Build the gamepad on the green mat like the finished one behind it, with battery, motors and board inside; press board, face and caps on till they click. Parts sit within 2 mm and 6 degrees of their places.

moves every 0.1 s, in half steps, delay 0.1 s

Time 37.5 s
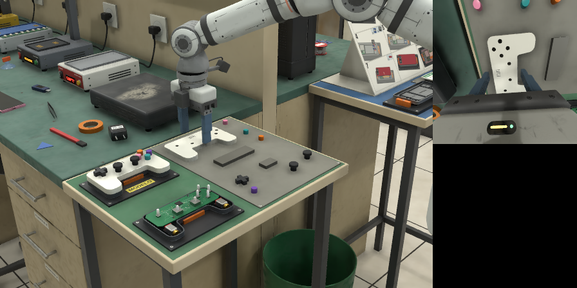C526 R483631542500600500567500426070e565543509

R502508499501502502500
R502506499
R500502500
hold
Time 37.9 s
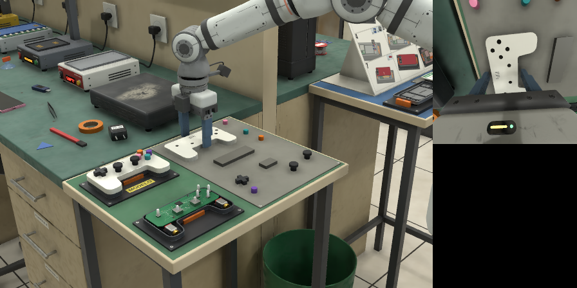C526 R483633542499600500566501425070e565543509

R500500500500500500478
hold
hold
R500498500
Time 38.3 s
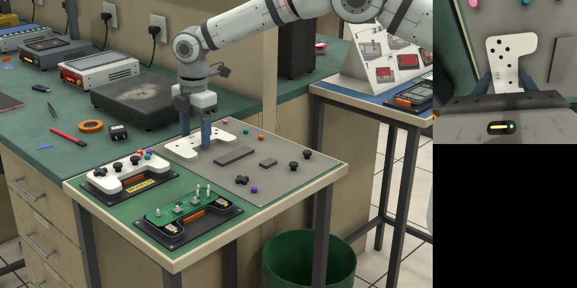C526 R483633542499600500566501425058e565543509

hold
hold
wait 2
R501480496
R501460489
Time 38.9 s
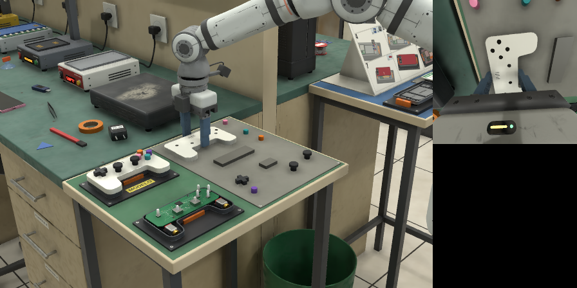C526 R483633542499600500566501425057e565542509

R498438463
R496430432
R495446396
R496474375499498498500
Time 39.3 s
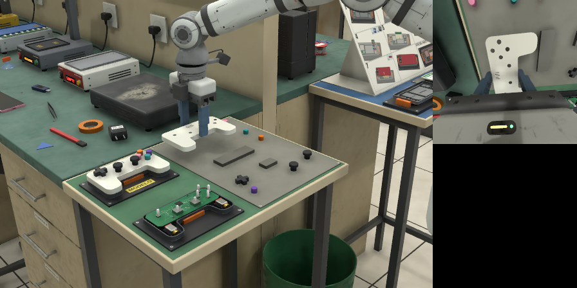C526 R483619529499600500566501425057e568533501

R494494363
R492498361
R494498361
R494498363
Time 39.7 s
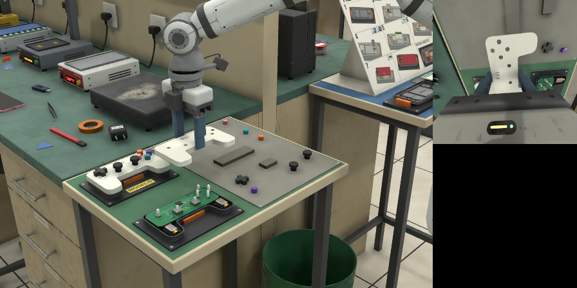C526 R481618504500600500567500425057e568528487

R494500363
R494500367
R495510390
R496518419
